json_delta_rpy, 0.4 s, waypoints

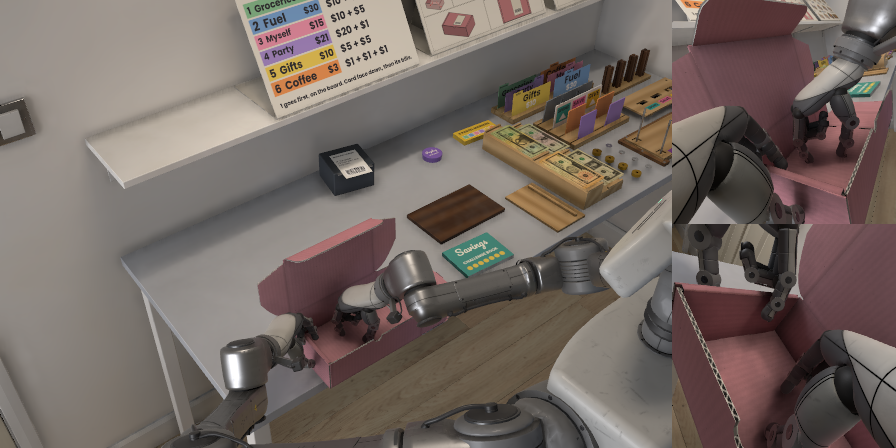R 649 21 19, 1 2 -100, 85 52 2, 21, tips 15 27 134, 16 82 136, 7 47 80, -11 44 71. L 643 136 61, -5 -49 -87, -71 63 -31, 25, tips 14 -22 134, 16 -80 136, 7 -47 81, -11 -44 71. Base. Camera -199 664 1198, 63 -45 -63, -60 -80 -3

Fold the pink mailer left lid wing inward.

{"right": {"position": {"x": -2.5, "y": -6.3, "z": -16.9}, "rotation": {"roll": -1.1, "pitch": 1.1, "yaw": -0.6}, "grip": 0.25, "thumb": {"thumb_x": -2.0, "thumb_y": -11.0, "thumb_z": 1.9}, "index": {"index_x": -0.3, "index_y": -10.4, "index_z": -1.3}, "middle": {"middle_x": 0.0, "middle_y": 0.0, "middle_z": 0.1}, "ring": {"ring_x": 0.0, "ring_y": 0.1, "ring_z": 0.4}}, "left": {"position": {"x": 4.6, "y": 19.1, "z": 49.2}, "rotation": {"roll": 0.0, "pitch": -4.8, "yaw": -4.9}, "grip": 0.18, "thumb": {"thumb_x": 0.2, "thumb_y": -2.1, "thumb_z": 0.0}, "index": {"index_x": 0.1, "index_y": 2.5, "index_z": 0.1}, "middle": {"middle_x": 0.0, "middle_y": -0.1, "middle_z": -0.9}, "ring": {"ring_x": 0.0, "ring_y": 0.0, "ring_z": 1.0}}, "base": {"forward": 0.0, "left": -0.1, "turn_left": 0.0}}
